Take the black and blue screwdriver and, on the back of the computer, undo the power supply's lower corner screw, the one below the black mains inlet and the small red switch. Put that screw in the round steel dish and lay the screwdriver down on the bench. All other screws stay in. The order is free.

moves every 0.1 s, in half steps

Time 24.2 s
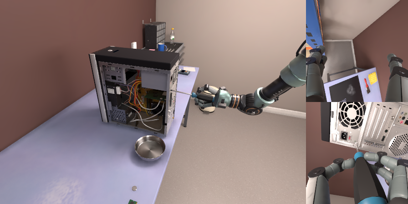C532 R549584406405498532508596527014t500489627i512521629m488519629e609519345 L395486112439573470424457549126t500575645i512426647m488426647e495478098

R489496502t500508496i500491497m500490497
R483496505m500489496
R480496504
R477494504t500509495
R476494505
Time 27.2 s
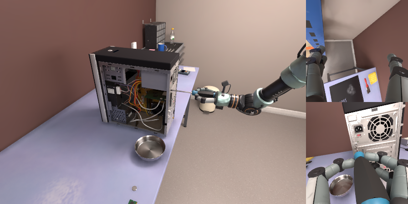C532 R548584407406497533533513594011t500489627i512521629m488511626e609520344 L396486111438573471425456549126t500575645i512426647m488426647e495478098

hold
R466492506507498499500
R466492506520500496500
R467492508533500489500
R468492506539500487500
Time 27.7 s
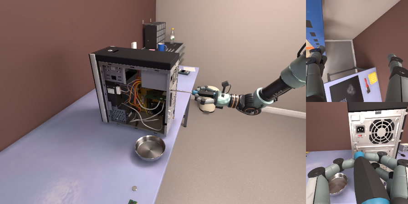C532 R548584407406498533533496594010t500489627i512521629m488511626e609520345 L396486111438573471425456549126t500575645i512426647m488426647e495478098

R466492506540500488500
R466494506539500490500
R467492508536500490500
R467492508524498495500
R466494506510498499500
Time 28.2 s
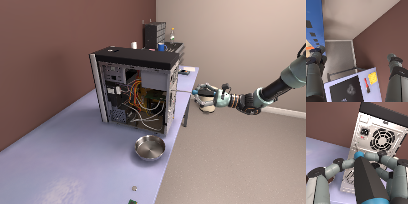C532 R548584407406497533532468589010t500489627i512521629m488511626e609520345 L396486111438573470425456549126t500575645i512426647m488426647e495478098

hold
hold
R468490506538500488500
R471486507577502475500
R474488504591502471500
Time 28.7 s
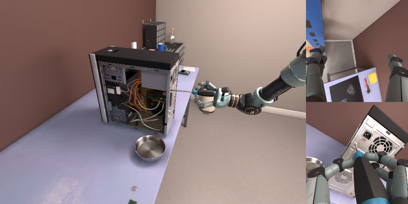C532 R548584407406497533527435571011t500488627i512521629m488511626e608519345 L396486111439573470425456549126t500575645i512426647m488426647e495478098

R476490503593502472500
R479490503593502472500
R480490502593502472500
R483492499593502472500 L492502499
R483492499587502475500
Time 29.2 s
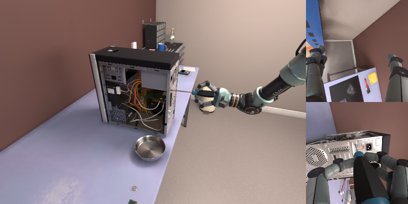C532 R548583407405497532503400497011t500488627i512521629m488511626e608518345 L396486111439573470424457549126t500575645i512426647m488426647e495478098

R484494500558500484500
R484494500
hold
hold
R496496498
R505498496494500505500
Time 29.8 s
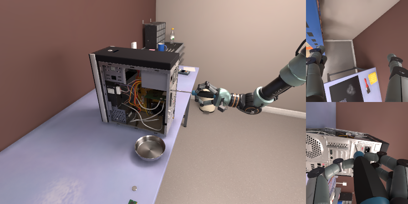C532 R548583407405496531497402481011t500488627i512521630m488511626e609519345 L395486111439573470424457549126t500575645i512426647m488426647e495479098

R506500498456498517500
R506500498417498530500
R506500498398498536500
R504500499394496537500
R504502499393496538500
